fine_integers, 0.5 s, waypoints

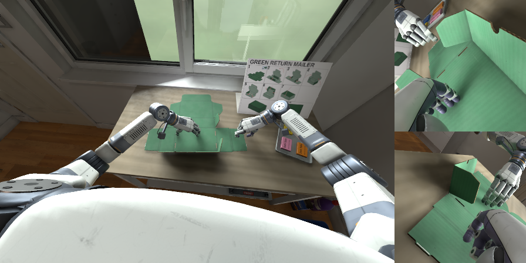R 522 -164 755, -7 19 -98, -33 92 21, 28, tips 16 17 106, 16 76 108, 6 44 74, -10 40 66, -21 39 59. L 486 128 754, 12 -2 -99, -13 99 -3, 93, tips 12 10 123, 18 -98 125, 4 -98 125, -12 -93 122, -28 -94 107. Base. Head 10 57. Camera 115 12 1376, 54 9 -84, 17 -99 0
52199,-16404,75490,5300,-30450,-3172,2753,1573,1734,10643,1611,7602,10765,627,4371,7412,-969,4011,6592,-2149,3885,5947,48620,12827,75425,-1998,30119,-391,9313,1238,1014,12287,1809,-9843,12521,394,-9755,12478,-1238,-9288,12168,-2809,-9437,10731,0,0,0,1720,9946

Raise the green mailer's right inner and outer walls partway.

52237,-15435,73788,5169,-30481,-3175,2779,1567,1685,10652,1607,7640,10757,625,4383,7397,-1041,4016,6578,-2129,3878,5945,48381,12293,73629,-1880,30344,101,7798,1464,314,12459,2068,-9653,12549,402,-9766,12524,-1243,-9249,12171,-2807,-9433,10733,0,1,0,1742,9929
